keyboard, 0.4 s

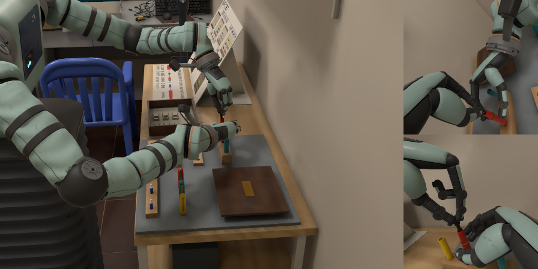R 54 571 1074, -5 41 91, 99 -8 9, 21, tips 13 22 104, 19 57 105, 5 55 105. L 52 523 1076, 10 99 2, -64 5 77, 0, tips 14 -33 103, 14 -45 105, 5 -38 53. Base. Camera 661, 0 48 88, 100 0 0

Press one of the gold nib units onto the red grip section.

R> x11 thumb 0 4 0 index 0 -5 0 middle 0 -6 0 L> f8 w1
